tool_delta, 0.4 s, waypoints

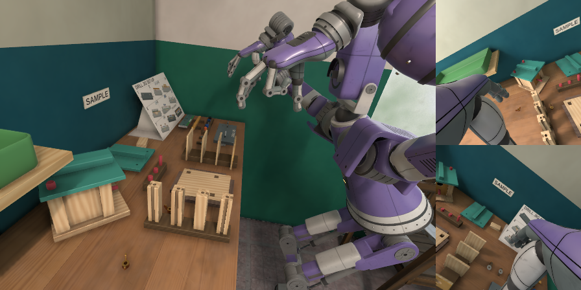R 124 151 936, 0 100 0, -99 0 13, 96, tips 15 -12 123, 21 106 124, 4 106 125, -13 107 122. L 117 115 432, -5 100 9, 99 4 15, 96, tips 15 12 123, 24 -105 124, 6 -106 125, -10 -40 66. Base. Camera 516, 5 45 89, 99 -11 0

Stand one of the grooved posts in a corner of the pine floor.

R500500500500500500500 L413503559494512484500t500500500i500500500m500500500r500500500 B500500500
